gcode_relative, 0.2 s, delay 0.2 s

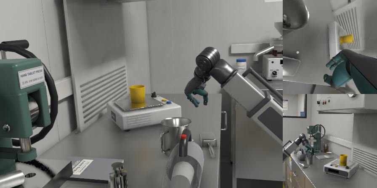R 269 -433 993, -55 -7 -83, 37 -91 -17, 21, tips 15 30 122, 24 66 123, 6 66 123, -8 31 78, -18 32 70. Camera 1062 494 1315, -48 -85 -22, -86 50 -6

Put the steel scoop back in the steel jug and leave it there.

G91 G1 X6.2 Y15.1 Z-14.9 A3.5 B-3.5 C4.7 S55.9
M100 (thumb) 0.0 -7.0 0.0
M100 (index) 0.0 4.5 -1.0
M100 (middle) 0.0 7.3 0.1
